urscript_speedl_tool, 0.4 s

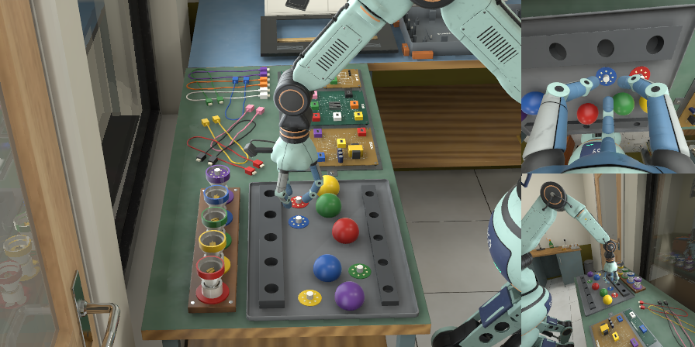R 40 990 1376, -1 100 1, 55 0 83, 32, tips 0 -24 147, 21 12 147, -21 12 146. Base. Camera 1061, -2 56 83, 100 3 0

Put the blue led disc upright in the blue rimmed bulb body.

speedl(in_tool([-0.022, 0.004, 0.039, 0.00, 0.00, 0.08]), a=5)
rq_move(198)
set_thumb([0.000, 0.000, 0.000])
set_index([0.000, 0.000, 0.000])
set_middle([0.000, 0.000, 0.000])
set_base([0.000, 0.000, 0.000])
